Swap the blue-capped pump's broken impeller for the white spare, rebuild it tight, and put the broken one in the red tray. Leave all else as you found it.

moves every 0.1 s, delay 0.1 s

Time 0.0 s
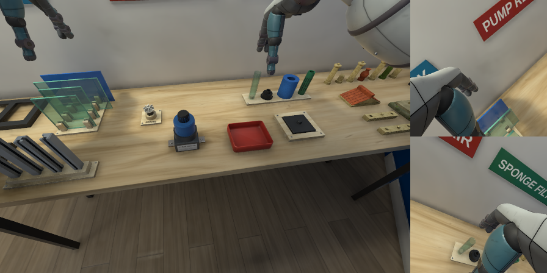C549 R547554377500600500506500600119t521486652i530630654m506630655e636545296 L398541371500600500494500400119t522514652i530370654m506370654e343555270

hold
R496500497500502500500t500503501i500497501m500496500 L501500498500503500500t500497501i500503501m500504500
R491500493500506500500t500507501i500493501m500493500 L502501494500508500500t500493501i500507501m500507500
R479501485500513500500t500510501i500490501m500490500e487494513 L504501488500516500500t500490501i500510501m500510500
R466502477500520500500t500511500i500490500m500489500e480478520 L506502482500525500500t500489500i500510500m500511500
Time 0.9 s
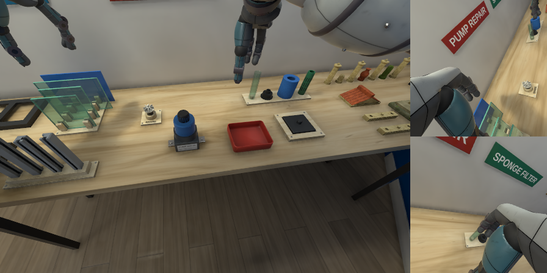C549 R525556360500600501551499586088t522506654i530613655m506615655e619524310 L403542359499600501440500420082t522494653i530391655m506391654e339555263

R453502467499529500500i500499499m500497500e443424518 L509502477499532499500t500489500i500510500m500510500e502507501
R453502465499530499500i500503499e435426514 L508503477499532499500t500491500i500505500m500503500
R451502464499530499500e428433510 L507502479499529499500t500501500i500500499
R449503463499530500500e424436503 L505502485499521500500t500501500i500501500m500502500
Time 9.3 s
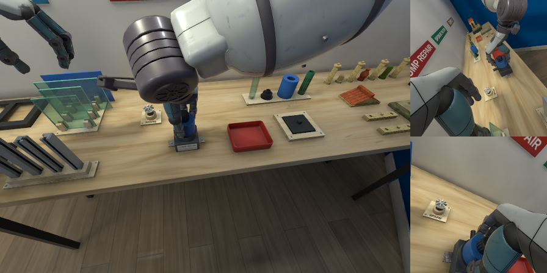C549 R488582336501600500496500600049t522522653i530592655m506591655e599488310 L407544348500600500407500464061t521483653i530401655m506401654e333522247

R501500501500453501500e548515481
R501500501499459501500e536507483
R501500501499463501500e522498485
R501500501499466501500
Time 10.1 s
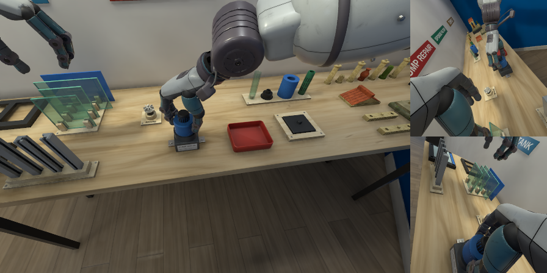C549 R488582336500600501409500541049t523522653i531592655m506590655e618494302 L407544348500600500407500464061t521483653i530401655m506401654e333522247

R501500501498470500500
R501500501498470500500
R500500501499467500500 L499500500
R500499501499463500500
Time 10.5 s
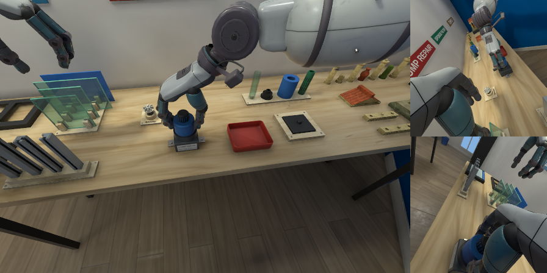C549 R488582336500600501400500499049t523522653i531593655m506591655e620513307 L407544348500600500407500464061t521483653i530401655m506401654e333522247

R501499501498459499500e478533520
R500499501498453499500e465524524
R500499501499448499500
R500499501499445499500e450514526
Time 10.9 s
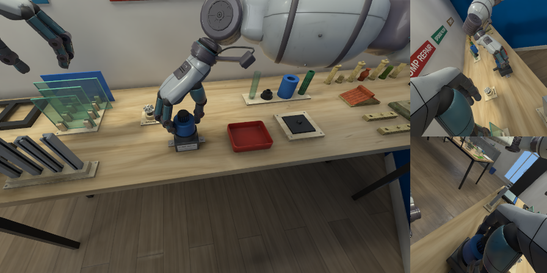C549 R488582336499600501420500441049t522522653i531593655m506591655e608526316 L407544348500600500407500464061t521483653i530401655m506401654e333522247

R500499501499444498500
R499499501500444498500e444493521
R499499501500444498500e446489517
R499499501501444498500e449483513
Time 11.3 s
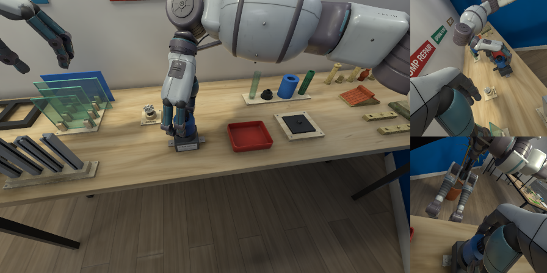C549 R488582336498600500486500401049t521522653i531593655m506591655e587526325 L407544348500600500407500464061t521483653i530401655m506401654e333522247

R498499501501446498500e452461507
R499499500500463497500e466458502
R499499500501484497500
hold
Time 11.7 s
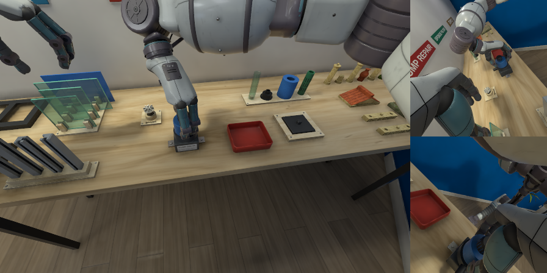C549 R488582337500600499547500412049t521522653i531593655m506591655e574515327 L407544348500600500407500464061t521483653i530401655m506401654e333522247

R499499500500500500500
R499499500500500500500
hold
Rt503537490i499474493m501485495
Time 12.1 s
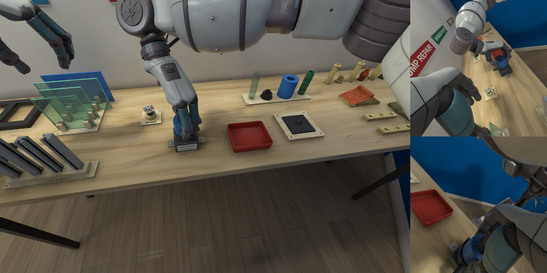C549 R488582336500600500548500412049t521522653i531593655m506591655e574514326 L407544348500600500407500464061t521483653i530401655m506401654e332522247

Rt501516497i499489498m500494498
R499499500500501500500t499500500i500500501m500500501
Rt500499500i500501500m500501500
R499500500500502500500
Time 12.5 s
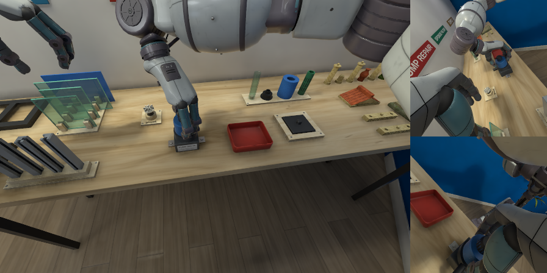C549 R488582336500600500548500412054t521520653i531595656m506593655e574514326 L407544348500600500407500464061t521483653i530401655m506401654e333522247

Rt500500499i500500499m500500499
R500500500500502500500t500499500i500501500m500502500
R500499500500507500500t500494500i500505500m500505500
R500499500500515500500t500492500i499509499m500509499e509498499
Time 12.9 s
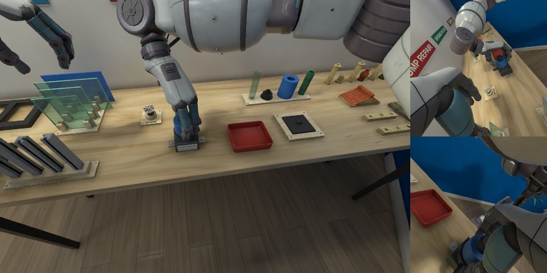C549 R488582336500600500544500410058t521518653i531597655m506595655e575515326 L407544348500600500407500464061t521483653i530401655m506401654e333522247

R500500500500530500500t500493500i499509499m500510499e520498496
R501500500500545500500i499505500m500506500e534499493
R501500500500554500500t500499500i499500500e545500488 Le500501500
R502500500500556501500e550497484
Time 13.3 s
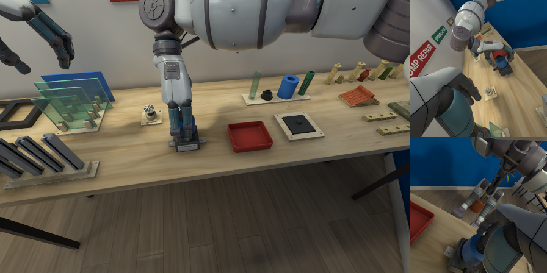C549 R488582336501600501488501401073t521511653i530605655m506605655e586514323 L407544348500600500407500464061t521483653i530401655m506401654e333522247

R501500500499556502500i500499500m500499500e553495480
R501499500500556502500e552488476
R500499500500556502500e550480472
R500499500500555502500e542469470
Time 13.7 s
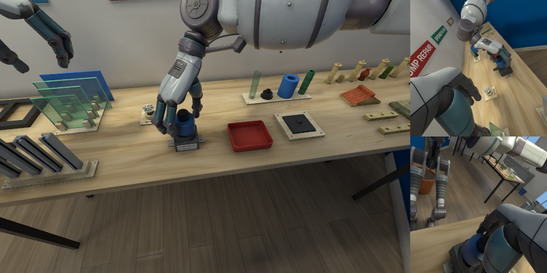C549 R488581336502600500420502440072t521512653i530604655m506604655e606507314 L407543347500600500407500464061t521483653i530401655m506401654e333522247

R501499499500550502500
R501499499501543502500e517455473
R500500499501539502500
R499500500501531501500e490443478
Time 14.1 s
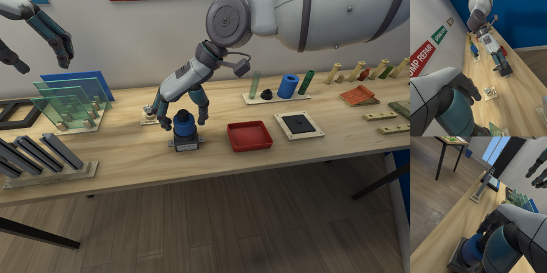C549 R488581337501600500400501500072t521512653i530604655m506604655e613489303 L407544348500600500407500464061t521483653i530401655m506401654e332522247

R499500499500523501500
R500500500500519500500e481455484
R501501500501518500500e477459485
R501500500501517500500e471457484
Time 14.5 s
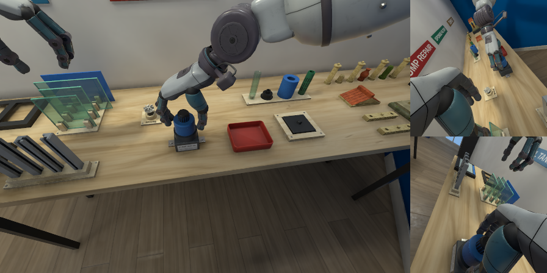C549 R488581336500600500405500531072t521512653i530604655m506604655e605470297 L407544348500600500407500464061t521483653i530401655m506401654e333522247

R500500499501517500500e468458484
R500500500500517499500e474468487
R500500499500517500500e488487494
R500500500500517500500e504504501
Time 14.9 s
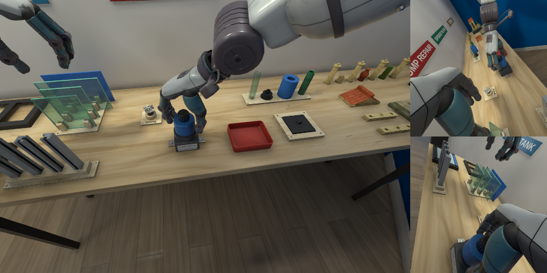C549 R488581336500600499415501553072t521512653i530604655m506604655e596458292 L407544348500600500407500464061t521483653i530401655m506401654e333522247

R501500501501517500500e514516507
R501500501501516500500e517523511
R499499501501516500500e516525512
R499499500500518500500e513526513
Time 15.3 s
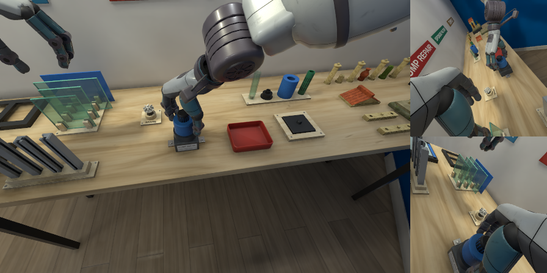C549 R488581336500600500430500571072t521512653i530604655m506604655e601466296 L407544348500600500407500464061t521483653i530401655m506401654e332522247

R499500500500526500500e508530518
R500500500500536500500
R500501500500543500500
R498500499501549500500e450488515
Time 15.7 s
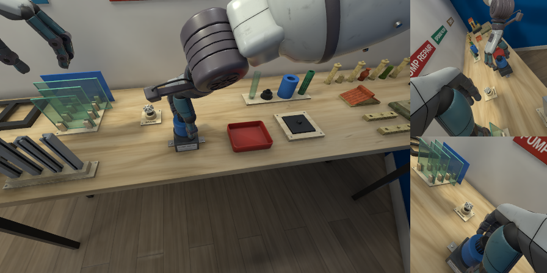C549 R488581337499600499470501595072t521512653i530604655m506604655e598474303 L407544348500600500407500464061t521483653i530401655m506401654e332522247

R498501498501553499500
R498500499501554499500e449513526
R499501499500553499500e457531531
R501503500499554499500
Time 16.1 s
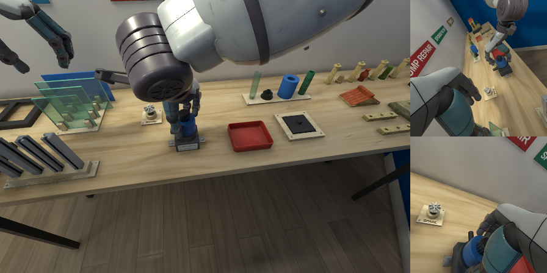C549 R488581337498600501545500589072t521512653i530604655m506604655e580478312 L407544348500600500407500464061t521483653i530401655m506401654e333522247

R500502500499555498500e452511516
R498501498499555498500e454506510
R498500497499549498500e462497503
R499500499499529499500
